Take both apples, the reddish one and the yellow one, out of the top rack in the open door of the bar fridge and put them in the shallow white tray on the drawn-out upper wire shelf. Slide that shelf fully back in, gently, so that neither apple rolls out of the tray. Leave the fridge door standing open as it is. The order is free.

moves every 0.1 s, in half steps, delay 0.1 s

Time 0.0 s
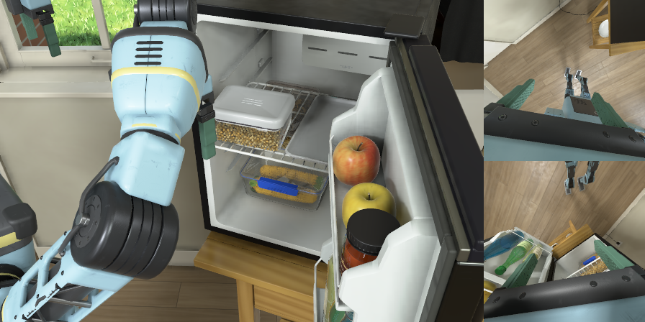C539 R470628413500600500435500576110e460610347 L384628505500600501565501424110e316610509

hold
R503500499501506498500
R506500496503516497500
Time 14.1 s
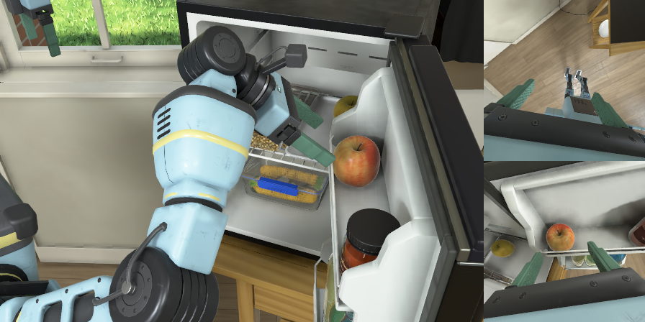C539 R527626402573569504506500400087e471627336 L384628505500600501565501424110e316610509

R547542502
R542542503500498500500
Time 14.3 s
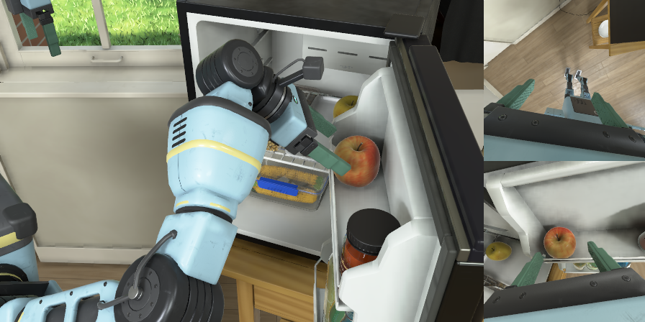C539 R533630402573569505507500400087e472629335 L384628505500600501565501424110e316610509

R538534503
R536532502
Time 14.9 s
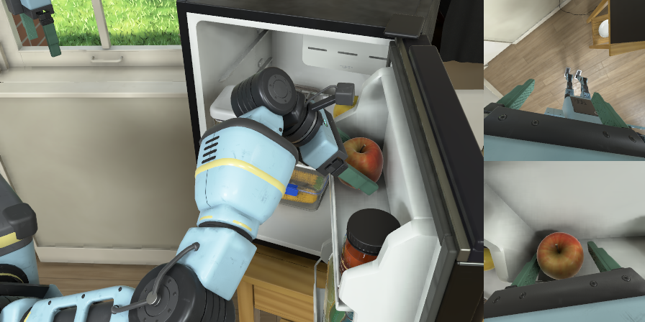C539 R542639403573568506508500400087e475633335 L384628505500600501565501424110e316610509

hold
R498500499500500500493
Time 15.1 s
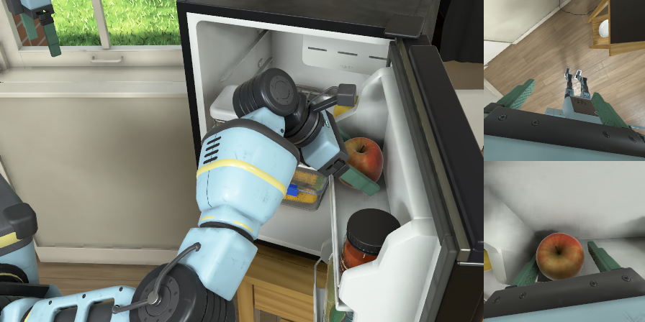C539 R542639403573568506508500400087e475633335 L384628505500600501565501424110e316610509

R500500500
R500500500500500500493
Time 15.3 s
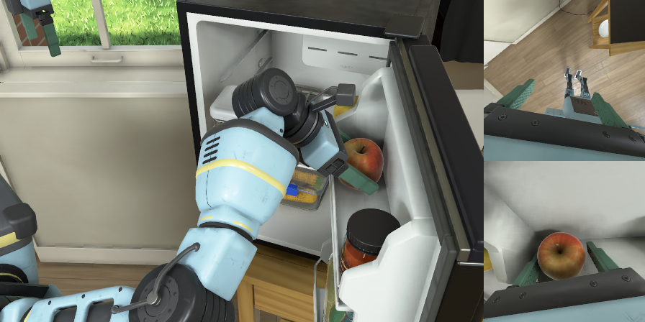C539 R542639403573568506508500400080e475633335 L384628505500600501565501424110e316610509

R500500500500500500493
R500500500500500500493
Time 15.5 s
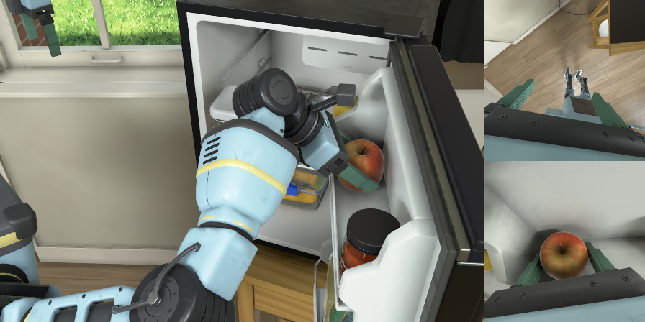C539 R542639403573568506508500400074e475633335 L384628505500600501565501424110e316610509

hold
R500496500
R503486499500500500493
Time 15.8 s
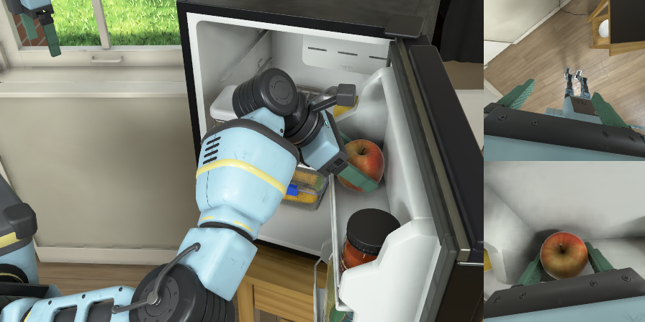C539 R542639403573568505508500400073e475633336 L384628505500600501565501424110e316610509

R504470500500500500504
R502456501
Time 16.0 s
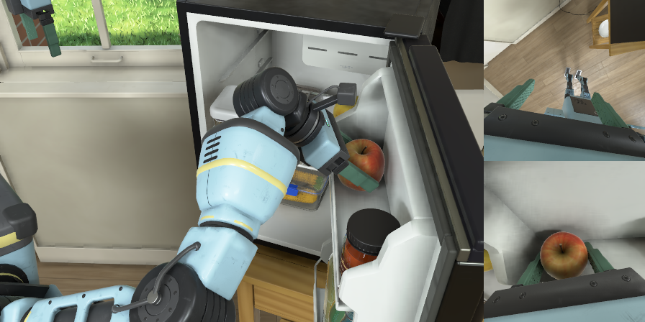C539 R542637403573569505508500400073e475632337 L384628505500600501565501424110e316610509

R495446502
R488450502
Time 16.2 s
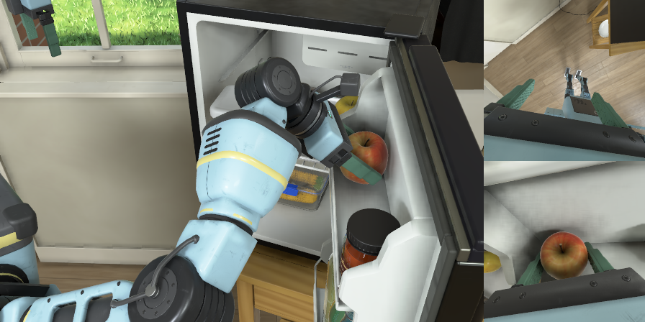C539 R542632403572569506508500400073e474629339 L384628505500600501565501424110e316610509

R486460503
R491478501
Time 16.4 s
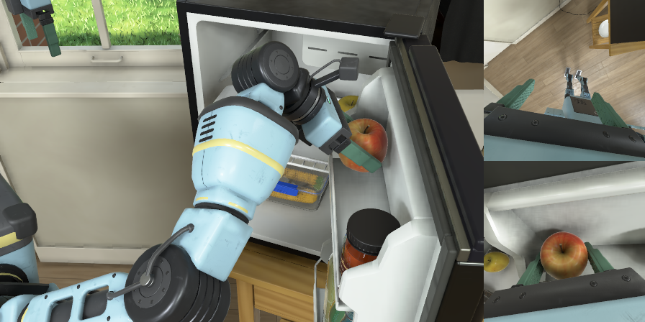C539 R541627403573569505508500400073e473627340 L384628505500600501565501424110e316610509

hold
hold
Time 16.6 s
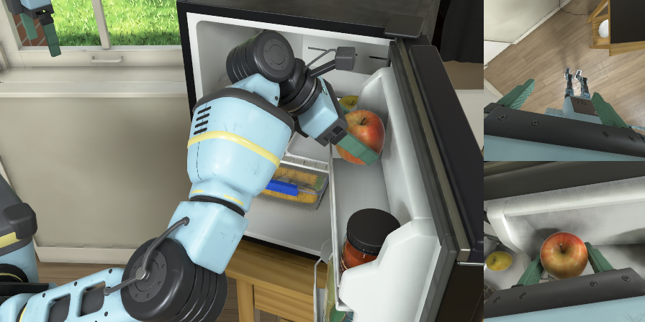C539 R540625403573569505508500400073e473627341 L384628505500600501565501424110e316610509

hold
hold
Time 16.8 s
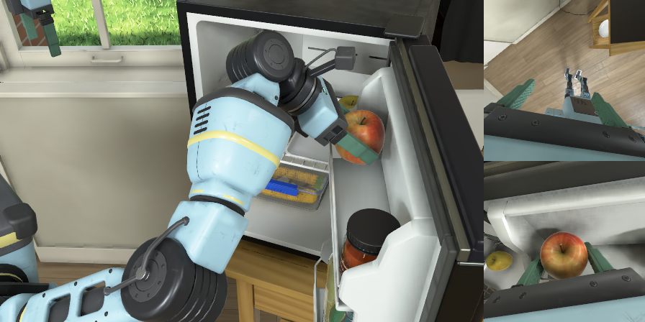C539 R540625403573569505508500400073e473627341 L384628505500600501565501424110e316610509

R480498492501498498500
R460498486501496498500
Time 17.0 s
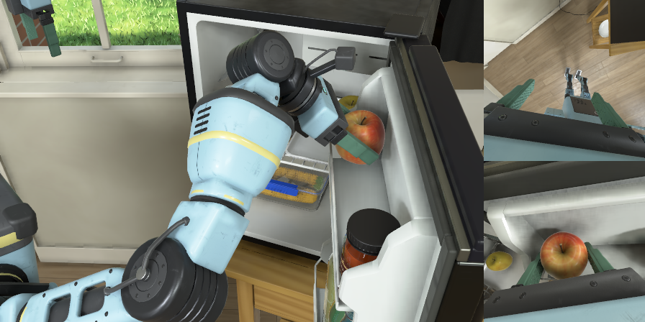C539 R539625403573568506508500400073e473627339 L384628505500600501565501424110e316610509

R446500490501492498500
R438504504501488498500e492502468
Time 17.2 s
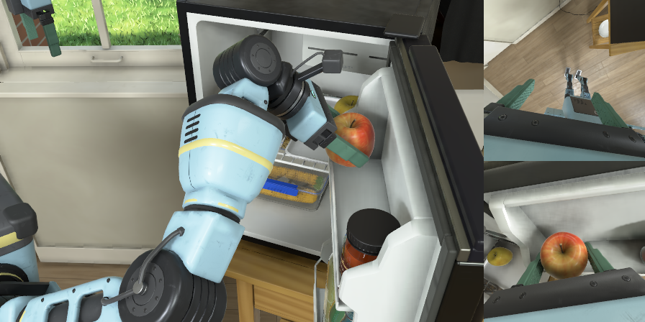C539 R533625401573567508511500401073e472628335 L384627505500600501565501424110e316610509

R439508527499486497500e492498482
R443514548499486497500e499498502
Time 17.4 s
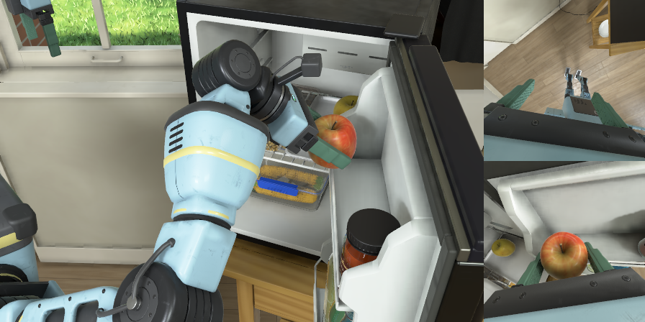C539 R526626404574566512516500401073e471628333 L384628505500600501565501424110e316610509

R453522571501484498500e504496521
R464528587502482496500e508496534
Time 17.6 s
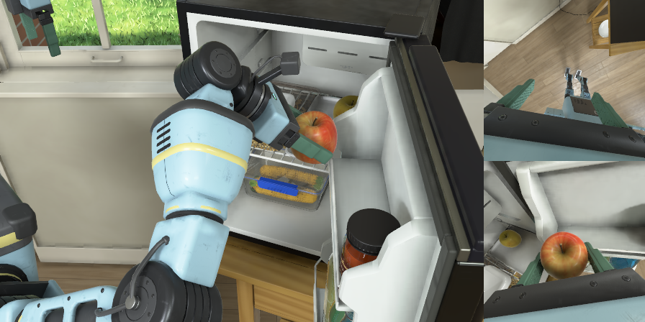C539 R521628411573566516522500402073e472628335 L384628505500600501565501424110e316610509

R478532599502480496500e511498546
R492532601502480496500e513500553
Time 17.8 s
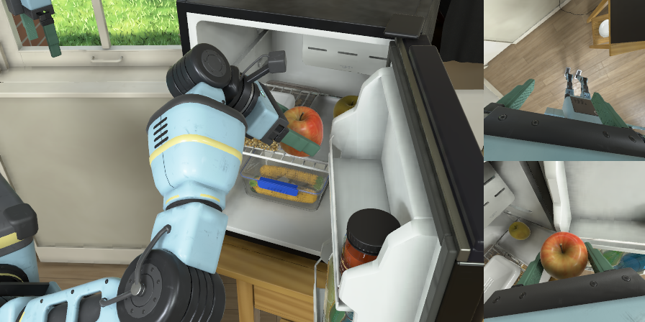C539 R518632422573565522529500404073e473627340 L384628505500600501565501424110e316610509

R511536593502482496500e513504551
R528538583502482496500e513510547
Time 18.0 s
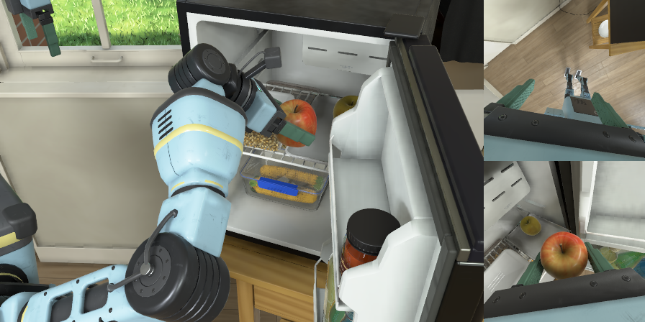C539 R519636432572564527535500406073e474628346 L384628505500600501565501424110e316610508

R549540575501482498500e513516542
R567546567501482498500
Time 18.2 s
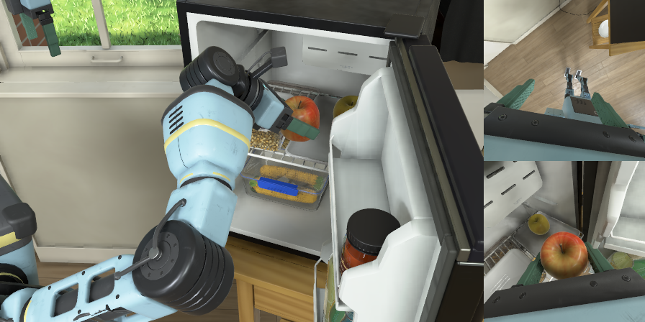C539 R524641441570564532542499409073e476630351 L384628505500600501565501424110e316610509

R573540559503484497500
R575546549503486497500
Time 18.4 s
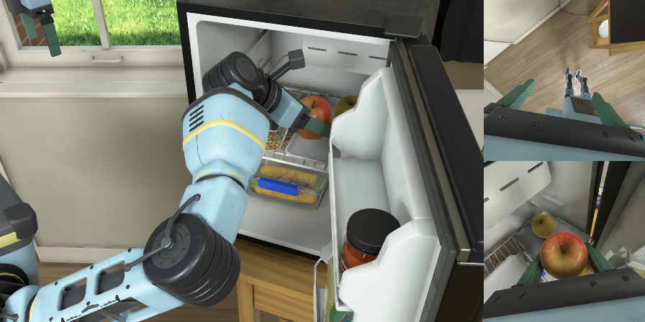C539 R531645447569563537547500412073e477633355 L384628505500600501565501424110e316610509

R571546538502486496500
R564548529501488498500
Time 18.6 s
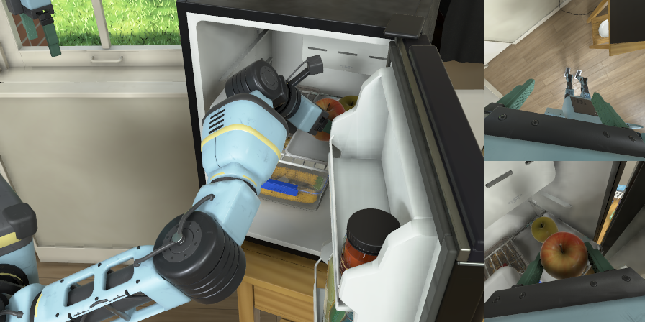C539 R539651452567562541552500415073e479637359 L384628505500600501565501424110e316610509

R546548519
R530546511501496498500
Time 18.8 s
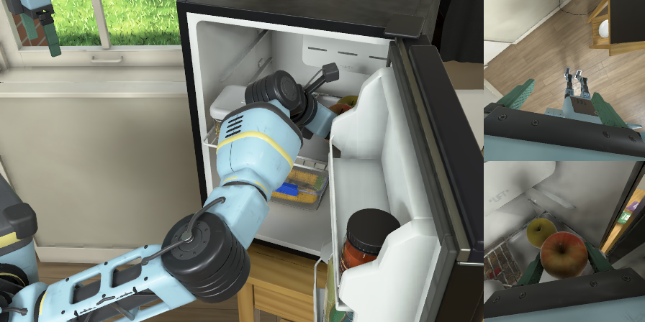C539 R544656455566562543554500416073e480640362 L384628505500600501565501424110e316610509

R516538502
R509528499
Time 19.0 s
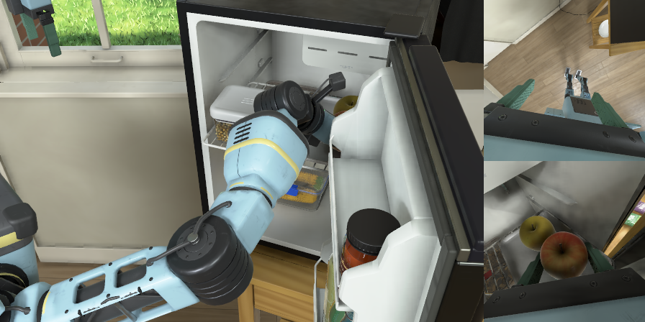C539 R546661455566561544555500417073e481642362 L384628505500600501565501424110e316610509

R503514499
hold
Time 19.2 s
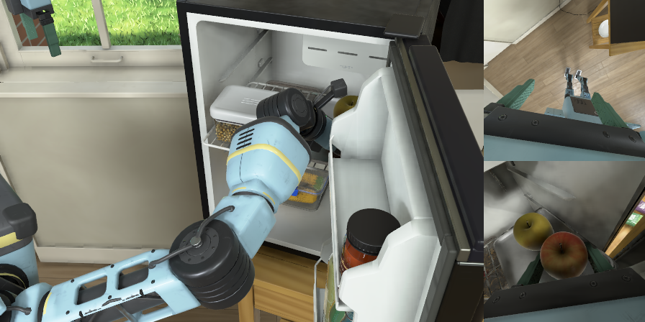C539 R547662455566561544555500417073e482643362 L384627505500600501565501424110e316610509

hold
R500504500499500502513
R498502499
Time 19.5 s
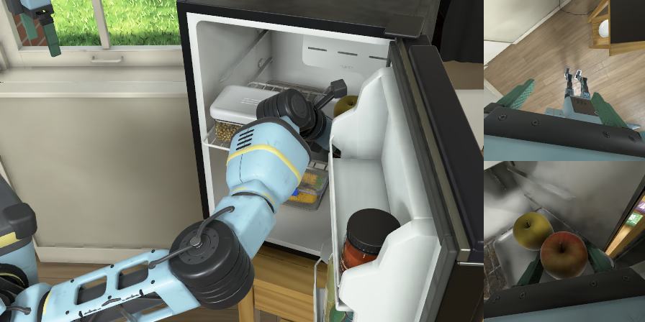C539 R547662455566561544555500417073e482643362 L384628505500600501565501424110e316610509

R495488496
R490468492
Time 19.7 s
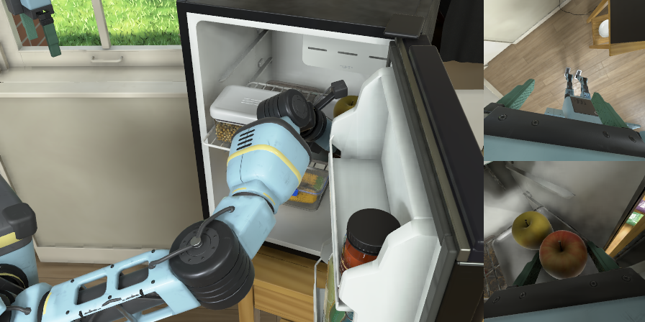C539 R546663455565562543555500417086e482643361 L384628505500600501565501424110e316610509

R483458489501502498500
R480456485501506498500e491476490
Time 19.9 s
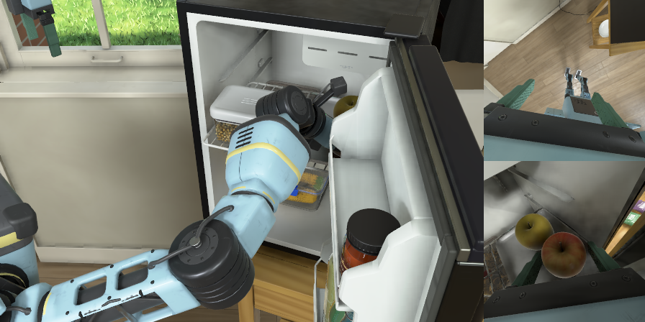C539 R545658454566562543555500417086e481641360 L384628505500600501565501424110e316610509

R475450483501506498500e488470486
R464448483502504496500e489472480
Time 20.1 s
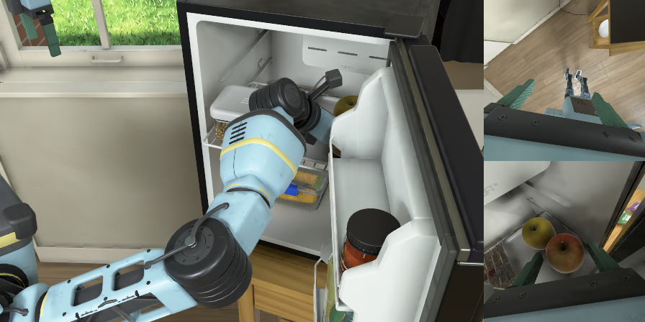C539 R543653452567561542553500415086e480638359 L384628505500600501565501424110e316610509

R452454475504500495500e491478464
R442466467504496495460
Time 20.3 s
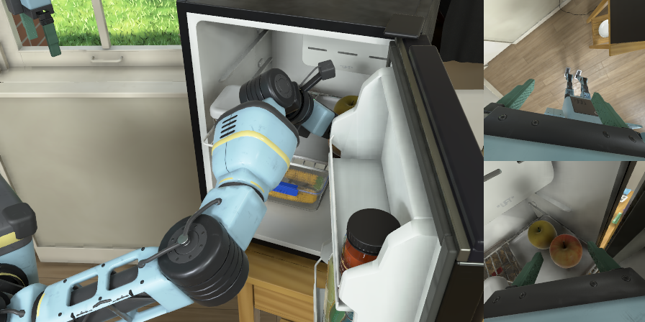C539 R538648450569559542552500415086e479635355 L384628505500600501565501424110e316610509

R438478457505492493460
R438492450506492492460
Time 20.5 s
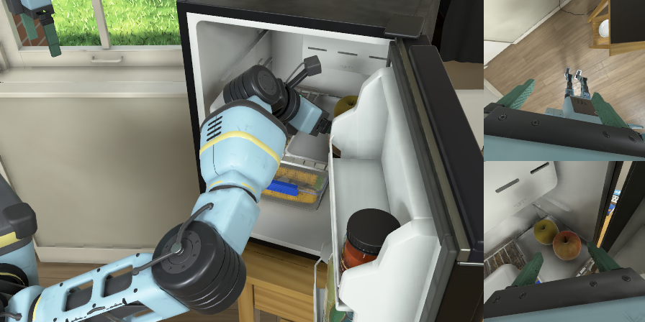C539 R532644447569557545554500416072e478635348 L384628505500600501565501424110e316610509

R444506448506492492460
R450518453506490490460
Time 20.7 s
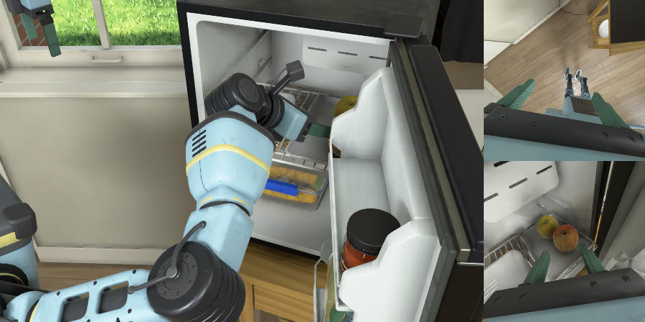C539 R525644441570553548557500418043e478637339 L384628505500600501565501424110e316610509

R454530465507488488464
R455542479510486487500
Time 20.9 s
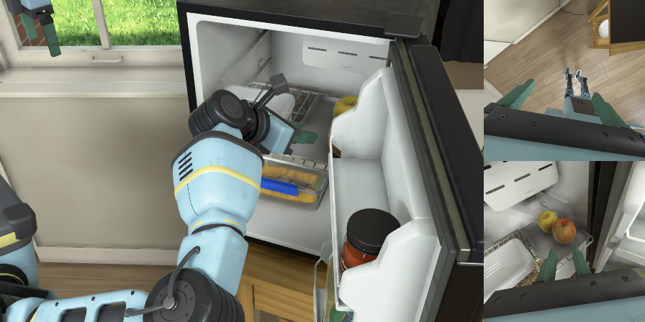C539 R520646436570549552560500420014e478641332 L384628505500600501565500424110e316610509

R458552496512484486500
R461560510516480483500e498544462
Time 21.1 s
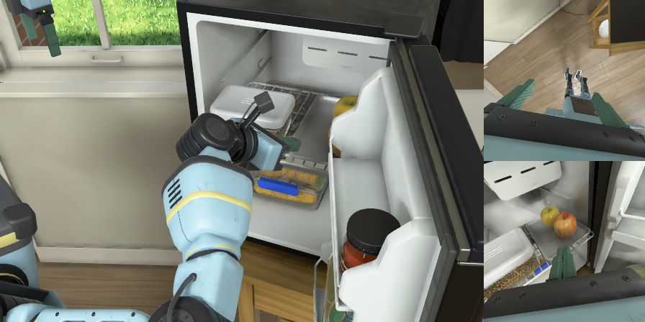C539 R515651434569543558564500423000e478647327 L384628505500600501565501424110e316610509

R466560520516480483500e501542472
R470556524518480484500e503544482
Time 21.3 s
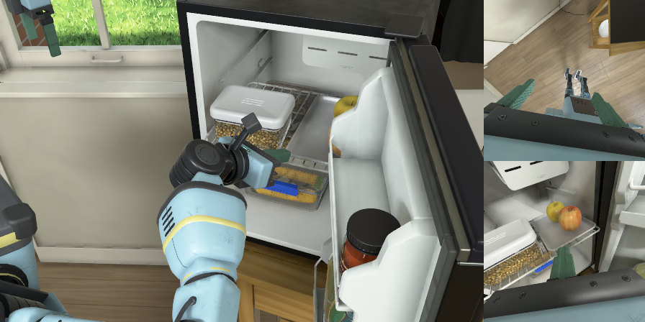C539 R510658436567535565570500428000e478651323 L384628505500600501565501424110e316610509

R477550523516482487500e503538488
R481542520513484490500
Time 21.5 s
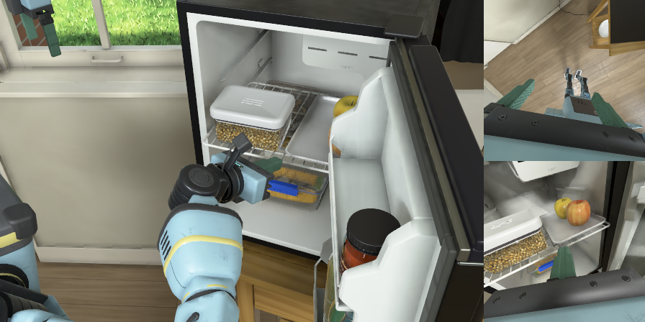C539 R507664438564526572575500434000e478655322 L384628505500600501565501424110e316610509

R485530515510488491500
R489526511507492494500
